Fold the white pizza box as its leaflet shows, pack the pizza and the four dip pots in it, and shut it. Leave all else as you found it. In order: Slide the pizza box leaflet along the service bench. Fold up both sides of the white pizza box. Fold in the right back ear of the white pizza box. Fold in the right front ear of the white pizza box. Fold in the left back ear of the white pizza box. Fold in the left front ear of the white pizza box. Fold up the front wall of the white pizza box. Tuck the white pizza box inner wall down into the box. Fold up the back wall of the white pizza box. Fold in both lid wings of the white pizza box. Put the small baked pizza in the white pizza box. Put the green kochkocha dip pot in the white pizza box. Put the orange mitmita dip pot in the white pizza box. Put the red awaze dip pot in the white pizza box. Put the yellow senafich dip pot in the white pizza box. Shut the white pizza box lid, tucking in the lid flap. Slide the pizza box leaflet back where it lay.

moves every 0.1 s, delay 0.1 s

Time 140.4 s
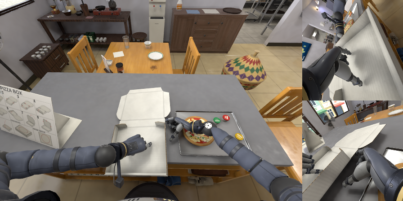C551 R522660326420553470465500594071t515488623i514605624m507544574r490540566l478539560e606615250 L486657301499593537405511471071t515511623i515395623m506457574r490460566l479461559e385599266

L501498518509513506500t500501500
L500498518509513506500e501486519
L500498517508513505500
L500499510505508503500
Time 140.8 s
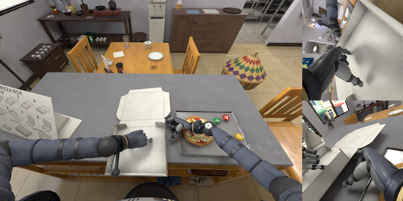C551 R522660326420553470465500594072t515488623i515606624m507544574r490540566l478539560e606615250 L486656310499587549400504492072t515513623i515395623m506457574r490460566l479461559e386594273

L500499503
hold
hold
hold
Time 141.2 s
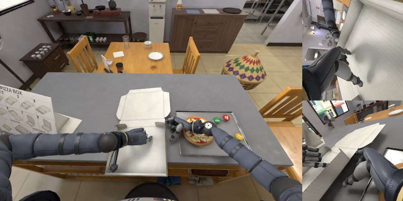C551 R522660326420553470465500594072t515488623i515606624m507544574r490540566l478539560e606615250 L486655312501585553400502499072t515512623i515395623m506457574r490460566l479461559e386591276

R499499501 L500507500
R499499501500499500500 L500514499
R498499501501498500500i501500500 L500516499
R498498501 L500517499
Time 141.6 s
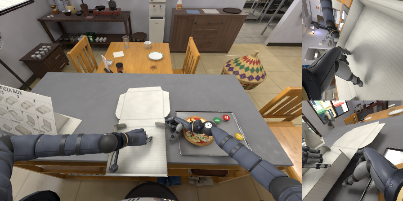C551 R522660326421553470464500593072t515488623i514606624m507544574r490540566l478539560e605615251 L486658312501585553400502499072t515512623i515394623m506457574r490460566l479461559e386593275

R499498501500499500500 L500517500
R498497501500498500500i504500500 L499520500t502498501
R497495502 L498523500t504497501i504499500
R496494502502498501500 L497525501t507495502i506500501
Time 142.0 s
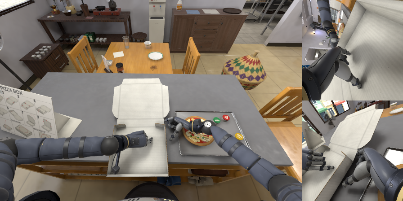C551 R522661326422553468463502593072t515488623i510607622m507544574r490540566l478539560e605615252 L486663313502584554400503499076t510516621i511394622m506457574r490460566l479461559e387596274

R496492503503498501500i508498502 L496523501t509493503i507500501
Ri509497502 Lt512490505i508502502
Ri510495503 Lt515489505i509505503
Ri510493503 L495520502t517488505i510507503
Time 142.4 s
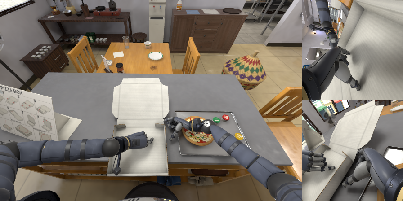C550 R522662327422553466462504593072t515488623i510607622m507544574r490540566l478539560e604614254 L487664313502583555400503498079t506518620i510393622m506457574r490460566l479461559e388598273

Ri511492504 Lt518486506i510508504
Ri511491504 Lt519484506i511509504
R496489501505496501500i512490504 L494521502t521483506i512511504
R495488499506493501500i513490504 L494522502t522482507i512513505
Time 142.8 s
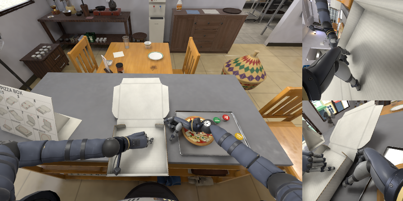C550 R522662327422553466462504593071t515488623i510604623m507544574r490540566l478539560e604614254 L487664312502583555400503499079t507519620i510393622m506457574r490460566l479461559e388598273

R494488499506493501500i513489504 Lt523480507i513514505
Ri514488504 Lt524478507i513516505
R498501501500501500500 L499501501500500500500t524473508i513519506
Ri515489504 Lt523471508
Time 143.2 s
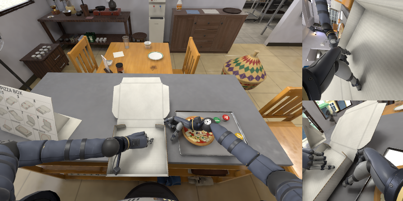C551 R523661326425554463458505591070t515488623i511602624m507544574r490540566l478539560e604614255 L487664312503583555400504500079t510519620i513394623m506457574r490460566l479461559e387597273

R498497500i510495502 Lt516473505i507516504
Ri509497501 Lt515476503i503513502
Lt513477503i501514502
Ri507498500l501500500 Lt511477503
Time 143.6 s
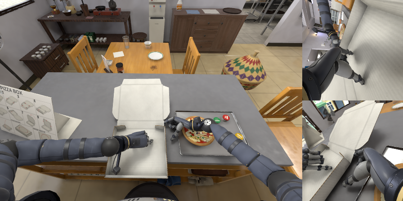C551 R524662326424554463461507592066t515488623i520595627m507544574r490540566l479539560e605614255 L488662312503583556400504500067t523510624i523399626m506457574r490460566l479461559e388597273

Ri506499500 L497512500t508477503i499513503
Ri505500500 L496516501498499500500t506478503
Ri504500500 L496519501t506478503i500512502
L495521502498498501500t506479503i500512502
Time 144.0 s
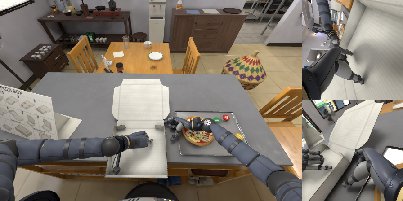C551 R524663326424554463460507592067t515488623i520596626m507544574r490540566l479539560e605614255 L488662312503583555400503500065t520508624i519400626m506457574r490460566l479461559e388596274

Ri505498501 L494523503t507479503
Ri504497501 L493525504498499501500t508479503
L492527505497499501500
Ri507494502 L492529505
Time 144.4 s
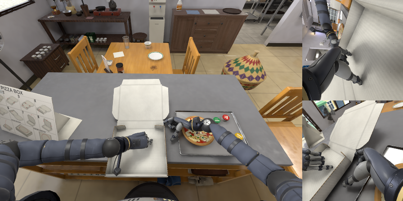C550 R523663327425555463460507591069t515488623i515600625m507544574r490540566l479539560e605614256 L487664312501584555400502499065t515508624i514400625m506457574r490460566l479461559e388598274

Rl499500500 L492529505
Ri511490504
Ri512488504 Lt514479504i508511503
Ri513487504 Lt516479504i509512503
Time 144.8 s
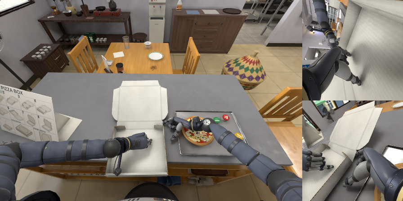C550 R523663327426556463460508592071t515488623i510604623m507544574r490540566l479539559e605613256 L487666312500584554400502498065t511508624i512401625m506457574r490460566l479461559e389599273

L492524505497501500500
Ri514488504 Lt517480503i510512503
Ri515488504 Lt517480503
Lt518480503i510512503
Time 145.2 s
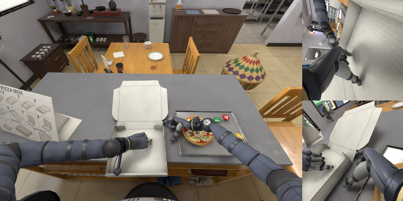C550 R523663327426556463461508592070t515488623i511602624m507544574r490540566l479539559e605613256 L487666312501584554400502498065t512508624i512401625m506457574r490460566l479461559e389599273

R496492501503498505500i516488504 Lt518480503i510512503
R492485499506494505500i517488504 L492526505t519480503i511512503
R488476497510489506500 L492527504
R499502502499501500500i518487504 L499501502500500500500t519477503i510513504
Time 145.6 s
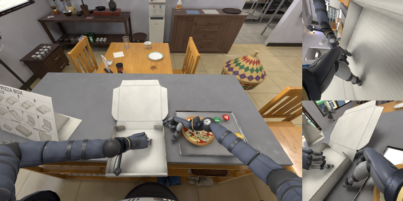C550 R524662326427557462457506590071t515488623i510604623m507544574r490540566l479539560e605613256 L487665312501584554400502498066t512510623i513402625m506457574r490460566l479461559e388598273

Ri519486505 Li511512503
Ri512492502 Lt514481501i507511502
Ri510494501 Lt510484500i503508501
Ri507496500 Lt507487501i501505501
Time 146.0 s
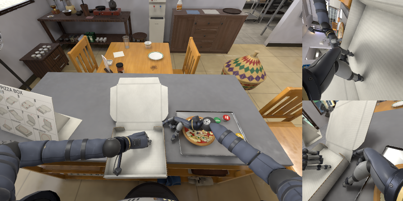C551 R525663327427558462461510591066t515488623i524594627m507544574r490540566l479539559e607613256 L488663312500584555400502498054t523501626i523407628m506457574r490460566l479461559e389598273

Ri505499500 Lt506489501i499503501
Ri502501500 Lt504490501i498501500
R499500500i500501500 L498510502499500499500t503492501i498498500
Ri499501500l500500501 L498512502t502494501i497496499
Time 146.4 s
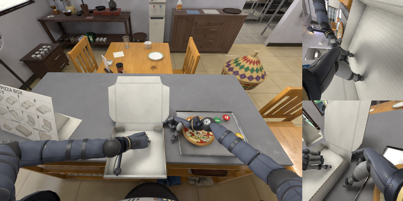C550 R524663327427557462460509591066t515488623i527594627m507544574r490540566l479539559e606613256 L487664312499584554400501498051t521500626i522411628m506457574r490460566l479461559e389598273

Ri498501499 L497514503499501498500t502495500i497492498
Ri498501499 L496516505t502496501i498490498
Ri498501500 L495518506t504497501i500490498
Ri499500500 L494520507498500498500t505497500i499490497
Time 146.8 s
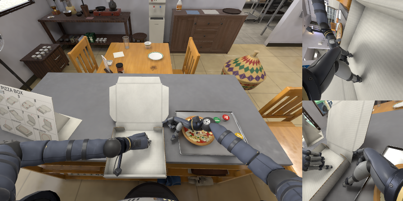C550 R524663327427557462459508591068t515488623i521598626m507544574r490540566l479539560e605613257 L487665312500584554400501498055t515502625i517406627m506457574r490460566l479461559e389598274

Ri499498501 L493521507t507498500i500492497
Rl501500500 L493522507498501499500t505498501i500499500
Ri499497501 L493522508t506495502i501507502m500500498r500499498l500499499
Ri499496501l501500499 Lt507495502m500500497r500500497l501500497
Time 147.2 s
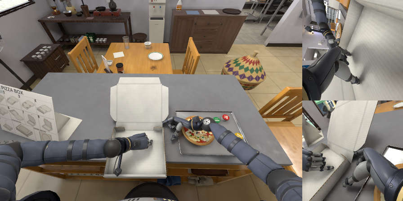C550 R524663327427556462459508591069t515488623i518601626m507544574r490540566l479539560e605613257 L487667312500585553400501499061t507504624i512399625m506457574r490460566l479461559e389599274

Ri498496500 Lm500500497
Lt510488503i504512503m500500497r500500497l501500497
Ri500497500 Lt510482503i504517503m500500497r500500497
Lm500500497l500500498
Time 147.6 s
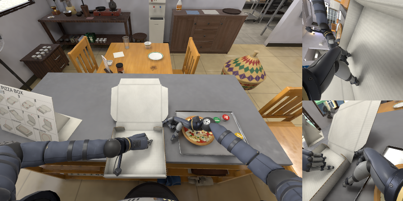C550 R523663327427556462459508591068t515488623i514600625m507544574r490540566l479539559e605613257 L488667312502584553400503499063t505507623i511402625m506456570r490460562l479461556e389599274

Ri502497501 Lt510482504i504515503m500500497r500500497l500500498
Ri502496502l499500500 Lt510484503i504512502m500500497l500499498
Ri502495502 Lt510486503i504510502m500500497r500499497l500499498
Ri503494502 Lt511487503i504509502m500500497l500499498
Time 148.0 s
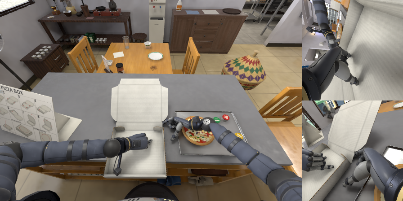C550 R524663327427556462459508591069t515488623i514600625m507544574r490540566l479539559e605613257 L488667312503584554400504500060t504505623i511404626m506456566r491460559l479460553e389599274

Lt511488503
Lt511490503i504507502m500499498r499499498l500499499
Rl501500500 Lt511492503i504506502
Lt511493503i504505501m500499499r499499499l500499499
Ri503495501 Li504504502r500498500
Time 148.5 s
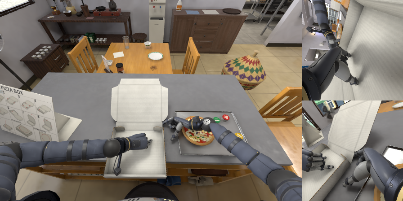C550 R524663327426556462460508591068t515488623i514599625m507544574r490540566l479539560e605613257 L488667312503584554400504500060t503505623i511403626m506455563r490458556l478459551e389599274

Lt511494503r500499500l500500501
Lt511493503i504506502l500500501
Ri503495502 Lt511492503i504508502
Lt511490503i504511503
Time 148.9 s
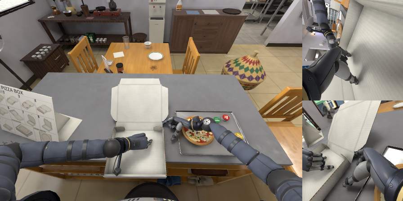C550 R524663327426556462460508591068t515488623i515599625m507544574r490540566l479539559e605613257 L488667312503584554400503500060t503503624i511402625m506455563r490457557l478459552e389599274

Ri504494502 Lt511488503i504514503l500500499
Lr500499499
Lt511487503
Ri503495501
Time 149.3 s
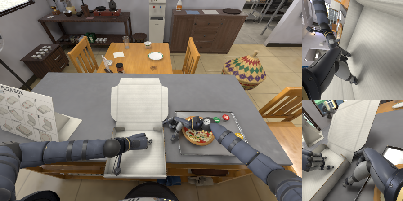C550 R524663327426556463460508591068t515488623i516599626m507544574r490540566l479539559e605613257 L488667312503584554400504500060t503503624i511402625m506455563r490457556l478459551e389599273

Ri503496501
hold
Lt511488503i504513503
hold
hold
hold
Ri502496501l500500501 Lt511489503i504511503
hold
hold
Lt511490503
hold
hold
hold
Ri502495501l500500499
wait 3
Ri502495502
Ri502494502
hold
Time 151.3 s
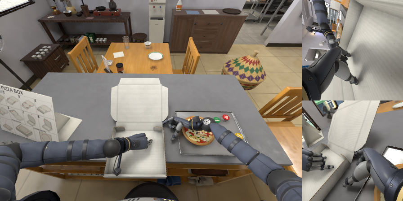C550 R524663327426556462460508591068t515488623i515599626m507544574r490540566l479539559e605613257 L488667312503584554400503499060t503503624i511402625m506455563r490457556l478459551e389599273

hold
hold
Ri502495501l500500501
Ri502496501
hold
Ri502497501
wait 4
Ri502497501l500500499
hold
hold
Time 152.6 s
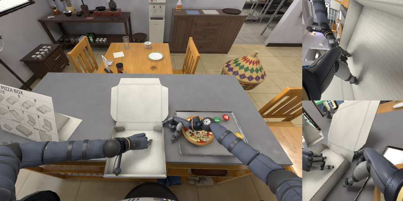C550 R524663327426556463460508591069t515488623i515600625m507544574r490540566l479539560e605613257 L488667312503584554400504499060t503504624i511402626m506455563r490457556l478459551e389599273

hold
R496502502
R492503502i502497501
R489503501
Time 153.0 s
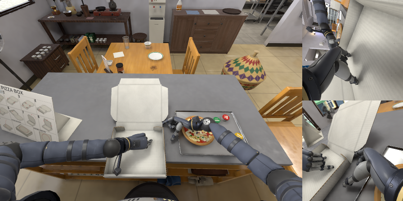C550 R523663327426556463460508591068t515488623i515599625m507544574r490540566l479539559e605613257 L487667312503584554400504500060t503504624i511402626m506455563r490457556l478459551e389599273

R488503500i503498500
R487500500i504499500
R486498501
R485497501i506499501
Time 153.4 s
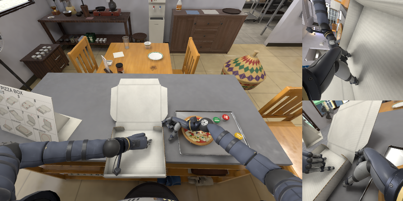C550 R520663327426556464461508592068t515488623i512599625m507544574r490540566l479539559e603614257 L487667313503584554400504499060t504505624i511404626m506455563r490457556l478459551e388599273

R485496501i507498502
R487496500i507496502
Ri508495502
hold
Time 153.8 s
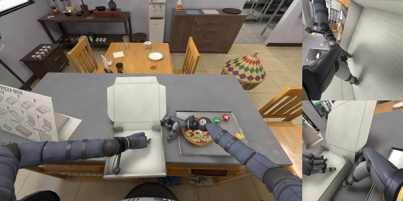C550 R518662328426556464462509592068t515488623i512599625m507544574r490540566l479539559e603614258 L487667313504584554400505500059t504505624i511407627m506455563r490457556l478459551e388598273

Ri509496502
Ri509496502
Ri508495502
Ri508495502
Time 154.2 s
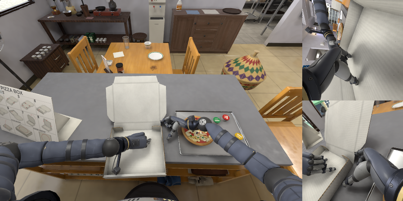C550 R518662328426556464462509592068t515488623i515598626m507544574r490540566l479539559e603614258 L487667313504584554400505499059t504505624i511407627m506455563r490457556l478459551e388598273

hold
hold
R496497499502491502500
R500495499503485503500
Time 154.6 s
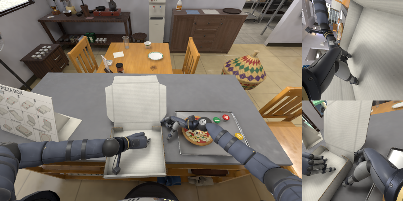C550 R519662328426556464461508592067t515488623i516598626m507544574r490540566l479539559e603614258 L487667313504584554400505500059t503505624i511407627m506455563r490457556l478459551e388598273

R502494500503483503500i505497501
R503493502502483502500
R501492504501483500500i505498501
R500490506500482498500i505497501
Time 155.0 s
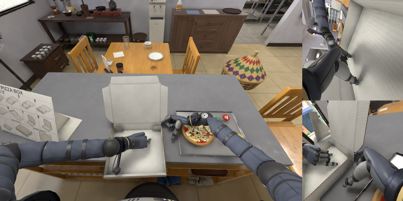C550 R522661327434555449442506581068t515488623i516600626m507544574r490540566l479539559e601614262 L487667313504584554400505499059t503505624i511407627m506455563r490457556l478459551e388599273

R498489507500480498500
R497489507500480498500i505494502
R496489507502480498500
R494489506504479497500
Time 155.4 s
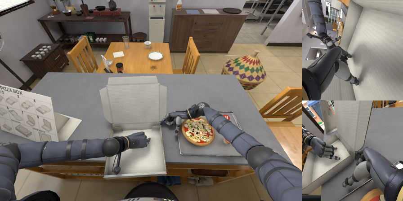C551 R524660328451556433425511565072t515488623i514608623m507544574r490540566l479539559e595610273 L487667313503584554400505498059t504506623i511408627m506455563r490457556l478459551e388599272

R493489505505479497500i508488504
R492489504505480498500i509487505
R492489502504485500500i510485505
Ri511483506
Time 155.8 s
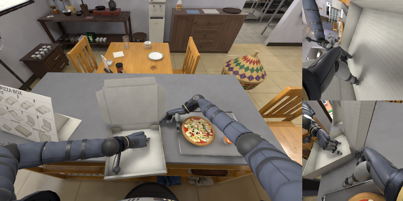C551 R525659329469560426413514548074t515488623i512610621m507544574r490540566l479539559e588606283 L486666313504584555400505498057t504505624i511411627m506455563r490457556l478459551e388598271

R496496499502494500500i509486504
Ri505491502
Ri505491502
R501501498
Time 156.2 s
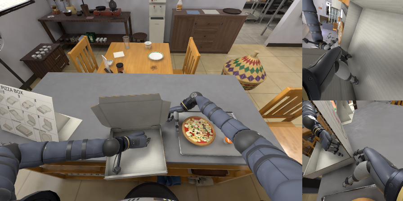C550 R524656330472562427411512544069t515488623i519600625m507544574r490540566l479539559e586605286 L487667314503584555400505498056t504503624i511409627m506455563r490457556l478459551e389599272

Ri502491502
R501501498
Ri501491502
Ri502491502
R501501499
R499495501503493500500i502491502
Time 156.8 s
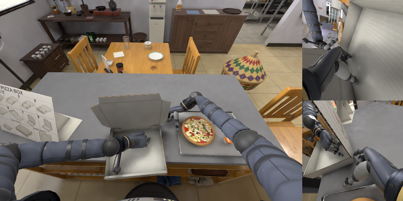C550 R524656330472562427411512543069t515488623i518601625m507544574r490540566l479539559e586605286 L487667314503584555400505498056t504503624i511409627m506455563r490457556l478459551e389599272

R497487504507487499500
R495483506509485499500i501491502e495486515
R496482505510485499500
R498479502510487500500i500495501
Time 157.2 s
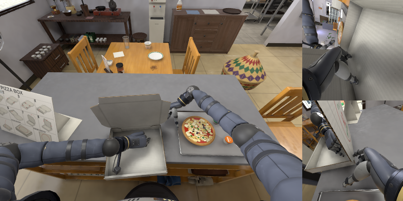C550 R522651332485570431405509529067t515488623i517596626m507544574r490540566l479539559e585601291 L487667314503584555400505498056t504503624i511409627m506455563r490457556l478459551e389599272

R500477499510489500500
R503480494510490500500
R503484488509491500500i501498500
R503491483506494500500i501499500
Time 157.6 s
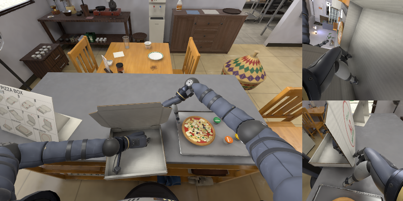C550 R523641331496581441401506516066t515488623i516594626m507544574r490540566l479539559e588597292 L487667314503584555400505498056t504503624i511409627m506455563r490457556l478459551e389599272

R503498480
R502504498495502501500
R500507523489507501500
R502509527489512501500 L499519497496502503500
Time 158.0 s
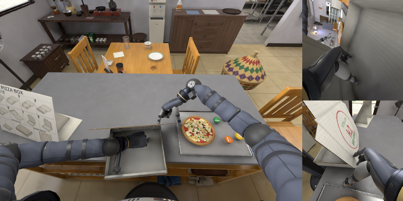C550 R523640328495580441401505516066t515488623i516595626m507544574r490540566l479539559e593598289 L487667315503583555400505498056t504503624i511409627m506455563r490457556l478459551e389599273

R506509517491515501500 L499519497496503503500
R509510509493516502500 L500519497496503503500
R510509507494516502500 L501519496496504503500
R509509508494517503500e512505488 L501519496496504503500
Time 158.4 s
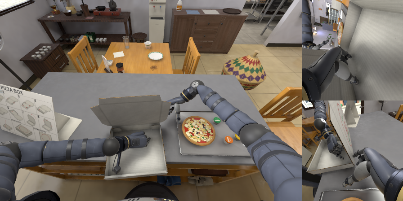C550 R524643334479572434407506537066t515488623i517595626m507544574r490540566l479539559e590599290 L487666314504583555400505500056t505504624i511410627m506455563r490457556l478459551e389598273

R507510509494517503500 L502520496496504503500
R504512511496516504500i499499500 L502520496496504503500
R501513514499516505500 L502520495496505503500
R502514515500516505500 L503520495496505503500
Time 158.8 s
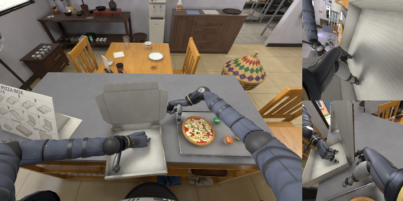C550 R526647338458566437419504558066t515488623i516594626m507544574r490540566l479539559e594602284 L488667314506583555400505503056t505505624i511412628m506455563r490457556l478459551e389598274

R506514514500515505500 L503520494496505503500
R519510510500510503500 L503520494
R534505506i500504500 L503520494495504504500
R542502504i500508499 L503520495
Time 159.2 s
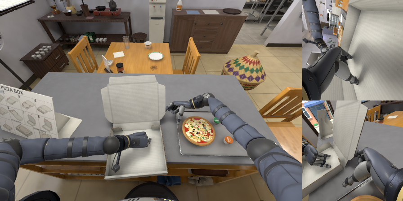C550 R531651343444563446431500572066t515488623i516594626m507544574r490540566l479539559e596606279 L489667314508583555400506507055t504504624i512412628m506455563r490457556l478459551e390597275

R542502504i500509498 L501520496496502504500
R528502503i500507498 L501520496496502504500
hold
R502502502
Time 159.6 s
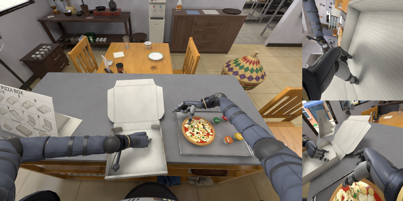C550 R544651343444563446431500572071t515488623i515604624m507544574r490540566l479539559e600604278 L489667314509583554400505508055t505504624i512412628m506455563r490457556l478459551e390596276

hold
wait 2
R501502503
R502503504
R502504504
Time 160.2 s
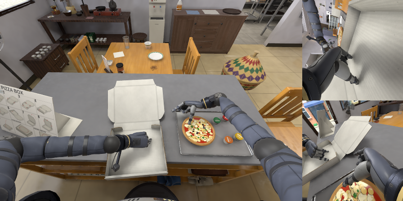C550 R544651343445563446430500572071t515488623i515606624m507544574r490540566l479539559e600604278 L490667314509583554400505508055t505504624i512412628m506455563r490457556l478459551e390596277

R502503503
hold
hold
R504496493502506498500e523499479 L503513498496500504500
R505489483503513495500 L505507502496499504500
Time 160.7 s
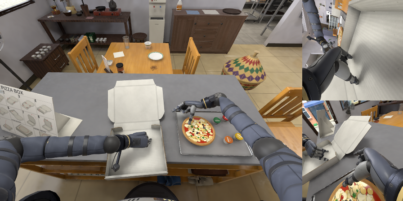C550 R545652344445563446430500572071t515488623i515606624m507544574r490540566l479539559e600604279 L490667314509583554400505508055t505504624i512412628m506455563r490457556l478459551e390596277

R506485475503516494500 L511503512497495504500
R506484474504516495500 L517502523498491503500t509492502
R505484475504516495500 L520501529499489502500
R503484476504516494500 L519499530499488501500t505495501i501499500
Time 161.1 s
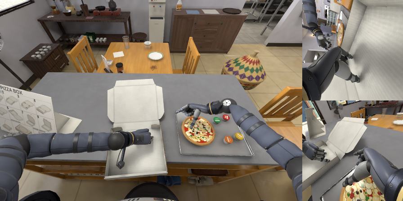C550 R546646334440571463448501585071t515488623i515606624m507544574r490540566l479539559e617600260 L493665318503585552400503501050t510500626i514413628m506455563r490457556l478459551e394598280

R501489483503510496500 L516500520500492500500i501498500
R499496493 L512500508t503499500i501497499
L510501501t502511498i500487497m500501508r500503507l501502506
L511501501t503513497
